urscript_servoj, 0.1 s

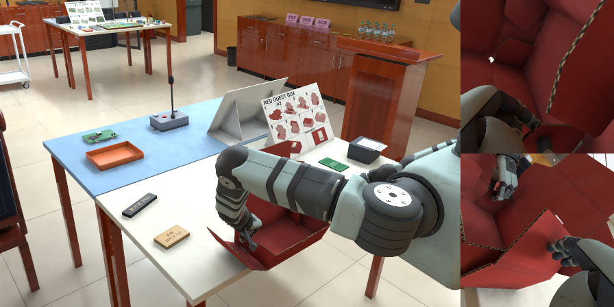R joints 67 66 74 107 -2 -1 -112, 482 -176 881, 26 31 -91, 61 68 40, 81, tips 13 -27 93, 17 105 94, 3 106 95, -11 106 91. L joints 96 24 24 84 -17 -3 -106, 549 124 828, 33 1 -94, -20 98 -6, 0, tips 15 -29 91, 16 -41 91, 5 -39 51, -8 -36 47. Torso joints 796. Base. Camera -233 752 1629, 73 -52 -45, -57 -82 2
servoj([1.1712, 1.1519, 1.2926, 1.8700, -0.0391, -0.0120, -1.9567]) # right
rq_move(0) # right
set_thumb([0.013, -0.027, 0.093]) # right
set_index([0.017, 0.105, 0.094]) # right
set_middle([0.003, 0.106, 0.095]) # right
set_ring([-0.011, 0.106, 0.091]) # right
servoj([1.6820, 0.4171, 0.4229, 1.4695, -0.2885, -0.0585, -1.8435]) # left
rq_move(255) # left
set_thumb([0.015, -0.029, 0.091]) # left
set_index([0.016, -0.041, 0.091]) # left
set_middle([0.005, -0.039, 0.051]) # left
set_ring([-0.008, -0.036, 0.047]) # left
set_torso([0.796])
set_base([0.000, 0.000, 0.0000])

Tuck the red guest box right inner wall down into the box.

servoj([1.1702, 1.1495, 1.2922, 1.8687, -0.0399, -0.0119, -1.9568]) # right
set_index([0.018, 0.105, 0.095]) # right
set_middle([0.004, 0.106, 0.095]) # right
set_ring([-0.011, 0.106, 0.092]) # right
servoj([1.6739, 0.4156, 0.4236, 1.4594, -0.2892, -0.0645, -1.8418]) # left
set_thumb([0.020, -0.047, 0.081]) # left
set_index([0.021, -0.025, 0.075]) # left
set_middle([0.005, -0.038, 0.053]) # left
set_ring([-0.008, -0.035, 0.048]) # left
set_base([0.000, 0.000, 0.0001])
